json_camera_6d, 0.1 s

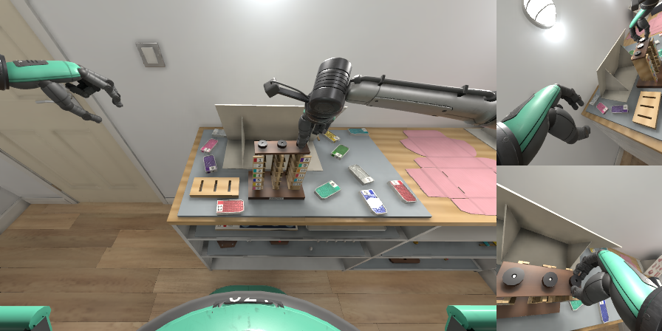R 156 -70 478, -1 67 74, 40 -68 62, 19, tips 14 30 124, 24 65 125, 6 63 125, -10 42 56, -22 41 51. L -341 -134 395, 22 44 87, -61 76 -23, 42, tips 15 -18 125, 24 -76 126, 6 -76 125, -10 -40 66, -21 -39 60. Base. Head 0 45. Camera 537, 0 -67 -74
{"right": {"position": [0.156, -0.070, 0.478], "rotation": [-0.915, -0.307, 0.261, 0.403, -0.677, 0.616], "gripper": 0.019, "thumb": [0.014, 0.030, 0.124], "index": [0.024, 0.065, 0.125], "middle": [0.006, 0.063, 0.125], "ring": [-0.010, 0.042, 0.056], "little": [-0.022, 0.041, 0.051]}, "left": {"position": [-0.341, -0.134, 0.395], "rotation": [0.761, 0.484, -0.433, -0.612, 0.757, -0.230], "gripper": 0.042, "thumb": [0.015, -0.018, 0.125], "index": [0.024, -0.076, 0.126], "middle": [0.006, -0.076, 0.125], "ring": [-0.010, -0.040, 0.066], "little": [-0.021, -0.039, 0.060]}, "base": [0.000, 0.000, 0.000], "head": [0.001, 0.785]}

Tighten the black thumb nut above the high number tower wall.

{"right": {"position": [0.157, -0.070, 0.477], "rotation": [-0.907, -0.314, 0.280, 0.421, -0.666, 0.616], "gripper": 0.021, "thumb": [0.014, 0.029, 0.124], "index": [0.024, 0.067, 0.125], "middle": [0.006, 0.065, 0.125], "ring": [-0.010, 0.041, 0.057], "little": [-0.022, 0.041, 0.052]}, "left": {"position": [-0.341, -0.134, 0.394], "rotation": [0.761, 0.484, -0.433, -0.612, 0.757, -0.229], "gripper": 0.042, "thumb": [0.015, -0.018, 0.125], "index": [0.024, -0.076, 0.126], "middle": [0.006, -0.075, 0.125], "ring": [-0.010, -0.040, 0.066], "little": [-0.021, -0.040, 0.059]}, "base": [0.000, 0.000, 0.000], "head": [0.000, 0.785]}
